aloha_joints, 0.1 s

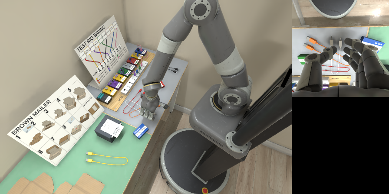R joints -13 32 17 135 -38 20 -46, 381 173 865, 0 0 -100, -17 99 0, 19, tips 0 -22 176, 30 20 178, 0 20 179, -30 20 178. Torso joints 814. Base. Camera 64 595 1777, 37 -44 -82, -76 -65 0
[-0.218, 0.554, 0.296, 2.360, -0.659, 0.340, -0.801, 0.12, 0.000, -0.022, 0.176, 0.030, 0.020, 0.178, 0.000, 0.020, 0.179, -0.030, 0.020, 0.178, 0.814, 0.000, 0.000, 0.000]

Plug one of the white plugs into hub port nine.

[-0.224, 0.567, 0.285, 2.359, -0.662, 0.320, -0.791, 0.12, 0.000, -0.022, 0.176, 0.030, 0.020, 0.179, 0.000, 0.020, 0.178, -0.030, 0.020, 0.178, 0.814, 0.000, 0.000, 0.000]
